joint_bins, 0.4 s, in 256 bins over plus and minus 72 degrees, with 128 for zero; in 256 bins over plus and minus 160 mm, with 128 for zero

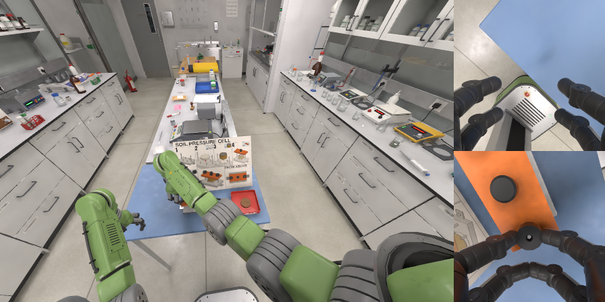R joints -39 43 16 40 137 124 20, 538 172 92, 0 0 -100, -91 41 0, 18, tips 18 -17 144, 18 18 145, -18 4 140, -18 -5 140. L joints 28 -29 71 67 125 142 -129, 399 368 74, 0 0 -100, 70 -71 0, 57, tips 18 36 146, 18 -37 146, -18 -36 146, -18 36 146. Torso joints 769. Base. Camera 117 -7 771, 73 -9 -68, -12 -99 0

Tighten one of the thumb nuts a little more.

129 130 125 130 128 128 152 8 128 128 128 128 128 128 128 128 128 128 128 128 128 128 128 128 128 128 128 115 128 128 128 128 128 128 128 128 128 128 128 128 128 128 128 128
